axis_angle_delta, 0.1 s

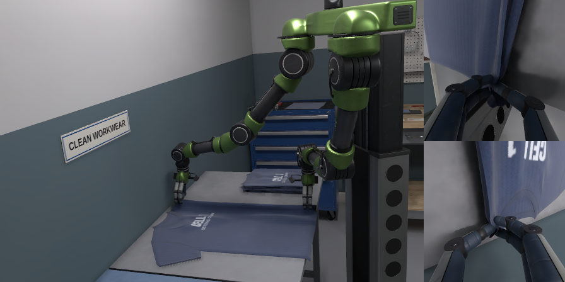R 580 -524 49, 27 40 -88, 38 79 48, 0, tips 0 -6 142, 12 7 144, -12 7 144. L 55 -234 48, 23 43 -87, -39 -78 -49, 0, tips 0 6 141, 12 -9 145, -12 -8 144. Base. Camera 707 1365 805, -16 -96 -25, -98 18 -9

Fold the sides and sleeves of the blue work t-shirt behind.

right position: -0.8 -1.5 -0.9; rotation: 0.94 -0.13 0.30 1.6; thumb: 0.0 2.3 -1.4; index: 0.0 -1.7 -0.9; middle: 0.0 -2.0 -1.0
left position: -0.7 -1.3 -0.9; rotation: 0.90 -0.44 0.00 1.6; thumb: 0.0 -2.2 -1.4; index: 0.0 2.0 -1.0; middle: 0.0 1.9 -1.0
base: 0.0 0.0 0.0
